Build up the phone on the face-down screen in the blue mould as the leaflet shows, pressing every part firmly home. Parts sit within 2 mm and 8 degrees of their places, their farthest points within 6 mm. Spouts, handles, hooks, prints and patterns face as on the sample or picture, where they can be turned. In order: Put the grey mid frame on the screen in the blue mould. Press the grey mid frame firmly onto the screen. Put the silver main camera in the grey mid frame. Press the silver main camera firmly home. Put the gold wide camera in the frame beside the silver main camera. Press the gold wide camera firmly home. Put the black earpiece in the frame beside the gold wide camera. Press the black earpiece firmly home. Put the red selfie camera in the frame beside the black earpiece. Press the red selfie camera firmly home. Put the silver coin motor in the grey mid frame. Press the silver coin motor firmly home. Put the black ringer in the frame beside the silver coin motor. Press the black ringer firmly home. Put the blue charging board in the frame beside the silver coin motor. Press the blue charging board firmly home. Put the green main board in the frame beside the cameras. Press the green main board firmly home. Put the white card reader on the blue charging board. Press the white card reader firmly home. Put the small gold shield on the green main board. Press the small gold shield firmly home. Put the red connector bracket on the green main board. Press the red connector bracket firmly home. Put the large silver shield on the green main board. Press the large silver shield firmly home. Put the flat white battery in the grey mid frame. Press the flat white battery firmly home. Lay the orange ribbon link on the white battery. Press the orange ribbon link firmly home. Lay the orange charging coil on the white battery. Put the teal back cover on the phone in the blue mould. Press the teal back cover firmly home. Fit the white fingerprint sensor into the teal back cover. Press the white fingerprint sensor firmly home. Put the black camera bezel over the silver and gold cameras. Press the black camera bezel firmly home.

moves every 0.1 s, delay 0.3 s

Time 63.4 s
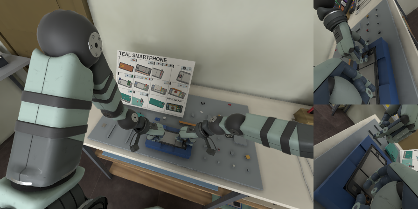C548 R531651325499600497407500536005t515527590i515552592m506536560r492534553e593563274 L501640323501600500403501475000t518463567i515460604m505464562r492467556e464527308 E522548

hold
R500495499
R503491498 L501499499
R512490497500502500500 L506496499501500499500
R523492496500503500500e515498488 L513494499501500497500
R536495494501505500500e521499482 L523495500502500494500
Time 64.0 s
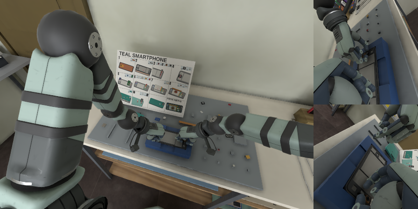C548 R531650325499600497407500536005t515527590i515552592m506536562r492534556e593563274 L501640323501600500403501475000t518463567i515460604m505464562r492467556e464527308 E522548

R545497493501507499500e524499478 L531498501502500492500
R551501493501508499500 L539501502503500490500
R552505493501508500500 L543504502504500488500e516521512
R548509493501508500500 L539508501503500489500
